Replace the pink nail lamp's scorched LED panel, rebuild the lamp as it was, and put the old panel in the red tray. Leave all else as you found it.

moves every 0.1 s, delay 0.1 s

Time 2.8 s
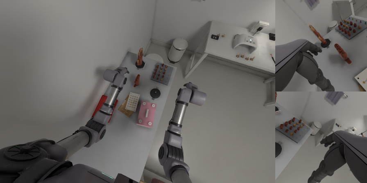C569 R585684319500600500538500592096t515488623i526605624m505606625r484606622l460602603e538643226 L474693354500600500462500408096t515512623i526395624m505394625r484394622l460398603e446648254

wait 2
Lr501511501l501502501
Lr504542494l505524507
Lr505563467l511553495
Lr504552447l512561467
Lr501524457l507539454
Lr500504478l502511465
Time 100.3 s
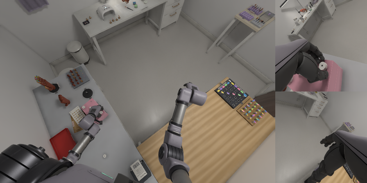C569 R582684320500600500538500593096t515488623i526605624m505606625r484606622l460602603e536642227 L421729292499600500487500401032t515477624i523429626m505430625r489460566l473462559e405641199

L500500500500539500500
L500500499500539500500
L500500499499541499500
L500499500499545499500
L501499500499549499500
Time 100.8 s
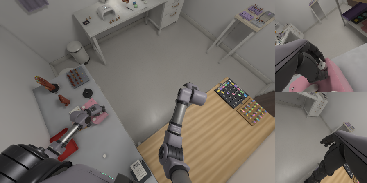C569 R582684320500600500538500593096t515488623i526605624m505606625r484606622l460602603e536642227 L421729292499600500423500436032t515477624i523429626m505430625r489460566l473462559e389636210

L501499499499552500500
L500499500499553500500
L500499500499553499500
L499499500498552500500
L499500499498547500500
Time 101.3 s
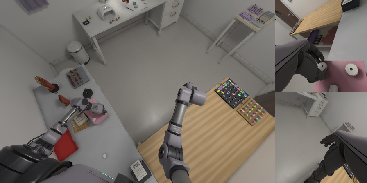C569 R582684320500600500538500593096t515488623i526605624m505606625r484606622l460602603e536643227 L421729292500600502403500525032t515477624i523429626m505430625r489460566l473462559e388638231

L500500499498540500500
L500500499499525501500
L499499500499511501500
L499500499
L499500500499500501500
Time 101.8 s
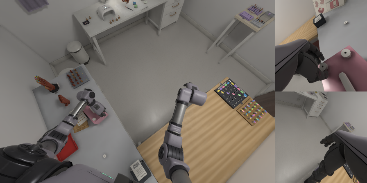C569 R582684320500600500538500593096t515488623i526605624m505606625r484606622l460602603e536642227 L421729291501600500426500568032t515477624i523429626m505430625r489460566l473462559e399643240

Li500501500
Lt500496500i500505500m500504500
Lt500495500i499506500m500505500
Li499506500m500505500
Lt500496500i499506500m500505500
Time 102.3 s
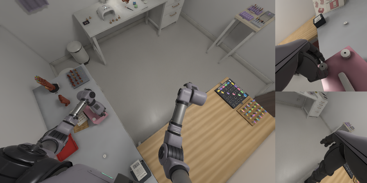C569 R582684320500600500538500593096t515488623i526605624m505606625r484606622l460602603e536642227 L421729291500600500426500567025t515473624i522434626m505434625r489460566l473462559e399643240

Lt500501500i499506500m500505500
Li499506500m500505500
Li500501500m500505500
Lm500505500
Lt500498500i500502499m500501500
Lt501493499i499506499m500502499r500500499l500500499
